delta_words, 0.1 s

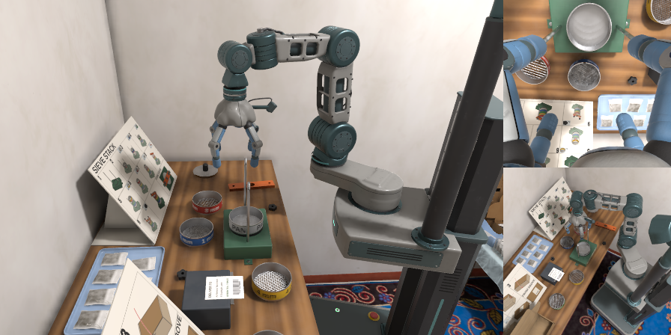R -38 431 882, 0 100 0, -65 0 -76, 118, tips 0 -68 157, 69 0 158, 0 68 158, -69 0 158. Base. Camera 1529, 1 47 88, 100 -2 0

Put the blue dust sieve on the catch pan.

R left 50 down 14 tipaway 0 close 1t500500500i500500500m500500500r500500500 B500500500
